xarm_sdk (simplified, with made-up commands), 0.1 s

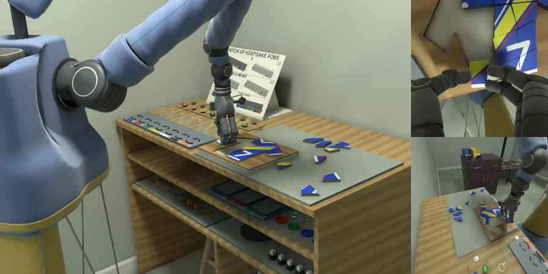R 524 -435 922, 0 0 -100, -77 -63 0, 26, tips 0 -26 159, 15 22 160, -15 22 160. Base. Camera -1140 -1144 1579, 85 40 -33, 41 -91 -7
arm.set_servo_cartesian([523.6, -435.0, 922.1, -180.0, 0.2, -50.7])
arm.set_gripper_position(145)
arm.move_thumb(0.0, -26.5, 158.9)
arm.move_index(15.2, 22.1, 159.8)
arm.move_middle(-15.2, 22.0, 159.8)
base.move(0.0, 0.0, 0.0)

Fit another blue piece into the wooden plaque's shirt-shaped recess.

arm.set_servo_cartesian([513.7, -426.2, 914.5, -180.1, 0.5, -39.4])
arm.set_gripper_position(63)
arm.move_thumb(0.0, -23.0, 157.0)
arm.move_index(15.2, 19.8, 158.9)
arm.move_middle(-15.2, 19.3, 158.8)
base.move(0.0, -0.1, 0.0)
